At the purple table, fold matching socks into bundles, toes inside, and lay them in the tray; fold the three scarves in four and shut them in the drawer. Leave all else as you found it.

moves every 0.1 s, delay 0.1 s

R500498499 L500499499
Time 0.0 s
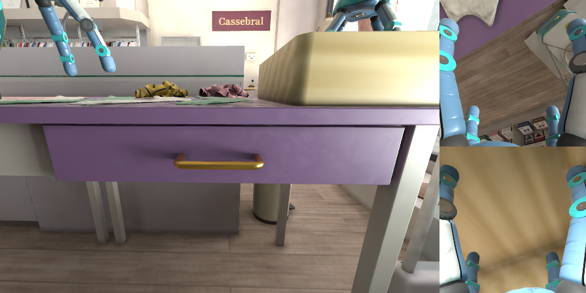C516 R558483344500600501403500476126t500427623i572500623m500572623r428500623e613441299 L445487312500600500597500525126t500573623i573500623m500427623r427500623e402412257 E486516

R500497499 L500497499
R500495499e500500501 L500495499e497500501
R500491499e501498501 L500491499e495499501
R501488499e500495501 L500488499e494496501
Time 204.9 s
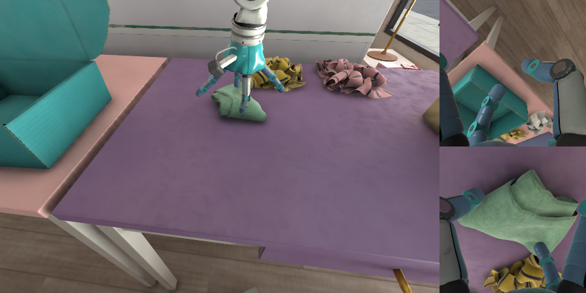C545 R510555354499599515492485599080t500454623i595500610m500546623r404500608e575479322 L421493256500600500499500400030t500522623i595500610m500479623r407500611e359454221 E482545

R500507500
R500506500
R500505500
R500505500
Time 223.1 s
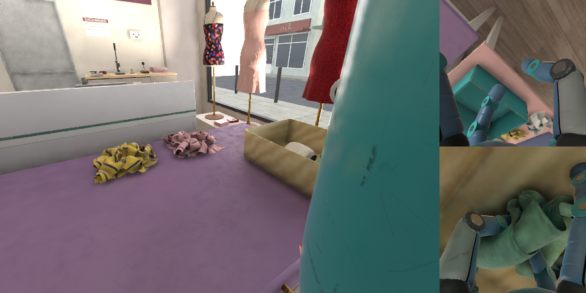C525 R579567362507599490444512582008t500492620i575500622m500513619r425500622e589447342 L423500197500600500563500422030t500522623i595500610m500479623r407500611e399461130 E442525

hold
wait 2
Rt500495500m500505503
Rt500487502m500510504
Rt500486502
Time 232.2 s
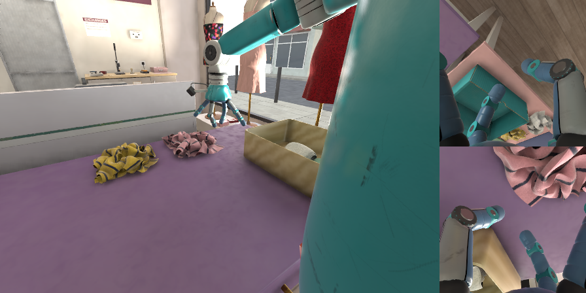C525 R497547410499600501555500583028t500479623i596500608m500520623r404500608e545468361 L423500197500600500563500422030t500522623i595500610m500479623r407500611e399462130 E442525

R499507505501518500500
R500506505501518500500
R500507505501517501500
R500507506501518501500
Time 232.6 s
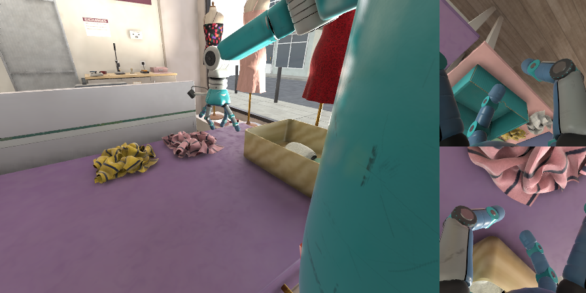C525 R496550412499600502576499566028t500479623i596500608m500520623r404500608e542471361 L423500197500600500563500422030t500522623i595500610m500479623r407500611e399461130 E442525

R500507506501518501500
R499506505501517501500
R499506505501517501500
R499507505501517500500
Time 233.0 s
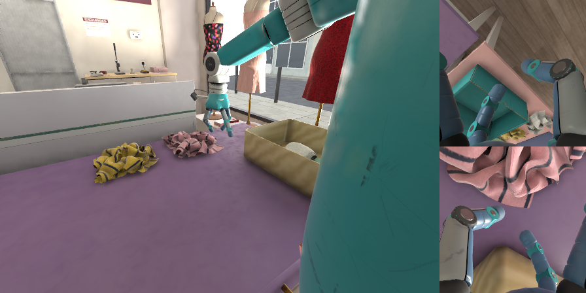C525 R496554415498600504590500543028t500479623i596500608m500520623r404500608e540474361 L423500197500600500563500422030t500522623i595500610m500479623r407500611e399461130 E442525

R500509504500513500500
R501512502500507500500
R500514501
R500514500
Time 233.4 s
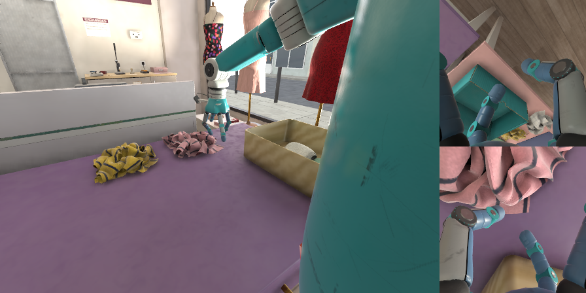C525 R496559417499600505597500524028t500479623i596500608m500520623r404500608e537478360 L423500197500600500563500422030t500522623i595500610m500479623r407500611e399461130 E442525

R500515500
R500514500
R501508500
R501502499
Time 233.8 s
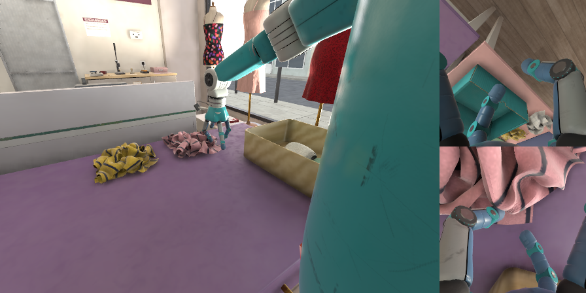C525 R496566417499600505597500524028t500479623i596500608m500520623r404500608e534483359 L423500197500600500563500422030t500522623i595500610m500479623r407500611e399461130 E442525

hold
hold
hold
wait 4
R502501500500496500500
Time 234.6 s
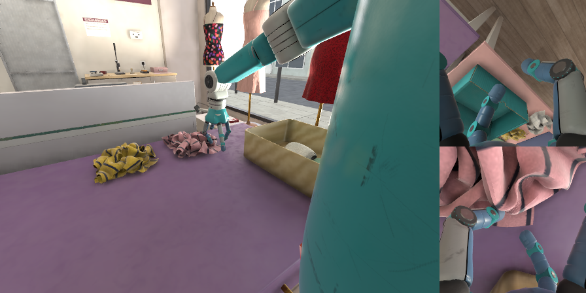C525 R496567417499600505597500524028t500479623i596500608m500520623r404500608e533484359 L423500197500600500563500422030t500522623i595500610m500479623r407500611e399461130 E442525

R503505500500491500500
R503507500500488501500
R502506500500489501500
R501503500500494500500
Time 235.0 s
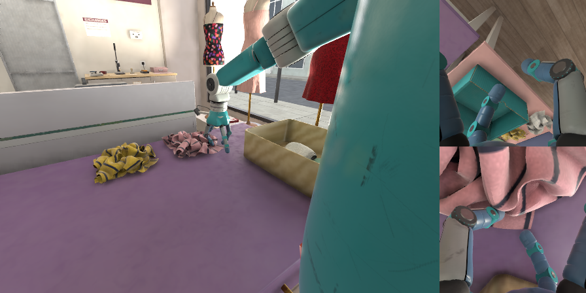C525 R497569417498600505593500537028t500479623i596500608m500520623r404500608e533486359 L423500197500600500563500422030t500522623i595500610m500479623r407500611e399462130 E442525

R501500499
hold
hold
R500502500
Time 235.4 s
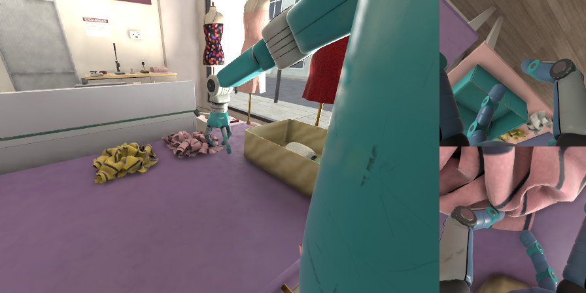C525 R497570417498600504592500540028t500479623i596500608m500520623r404500608e533487359 L423500197500600500563500422030t500522623i595500610m500479623r407500611e399461130 E442525

R500504500
hold
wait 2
R500500499
R500501499
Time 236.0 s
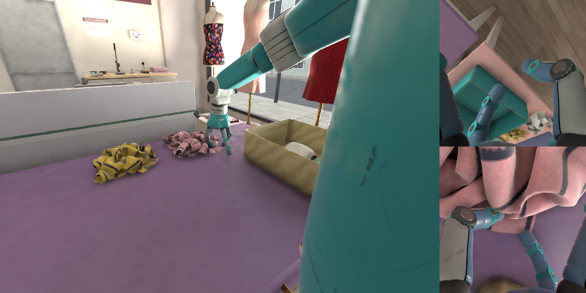C525 R497571417498600504592500540028t500479623i596500608m500520623r404500608e532488358 L423500197500600500563500422030t500522623i595500610m500479623r407500611e399462130 E442525

hold
R501499500
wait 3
R500500499
hold
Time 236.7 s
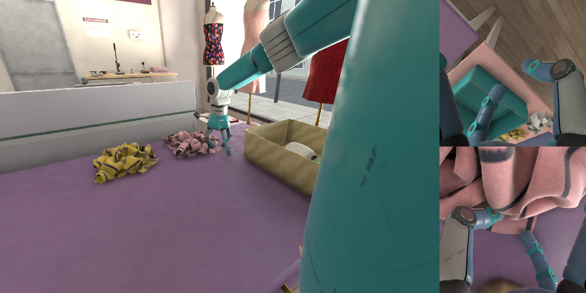C525 R497572417498600504592500540028t500479623i596500608m500520623r404500608e532488358 L423500197500600500563500422030t500522623i595500610m500479623r407500611e399461130 E442525

R501500500
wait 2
Rm500501501
R500501500
hold
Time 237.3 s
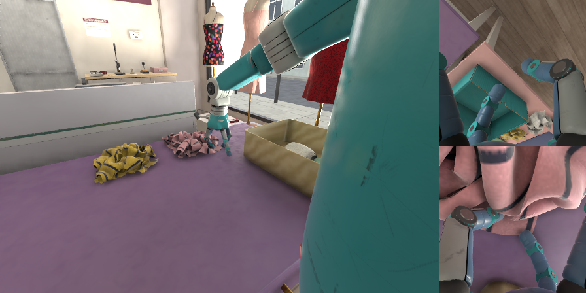C525 R497572417498600504592500540027t500479623i596500608m500520623r404500608e532489358 L423500197500600500563500422030t500522623i595500610m500479623r407500611e399462130 E442525

Rm500502501
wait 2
Rt500511500m500494501
Rt500512499m500492499
Rt500514497m500491498
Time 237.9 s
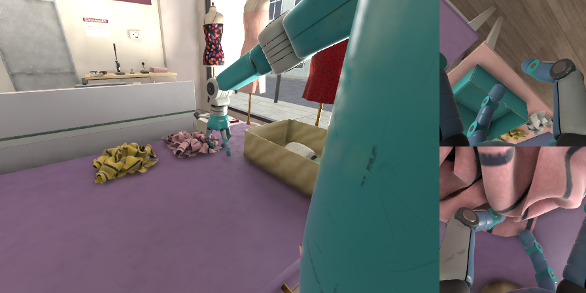C525 R497572417498600505592500540020t500484623i596500608m500518623r404500608e531489358 L423500197500600500563500422030t500522623i595500610m500479623r407500611e399462131 E442525

R501502499t500515494m500490497
Rm500491497
Rm500491497
Rm500490496
hold
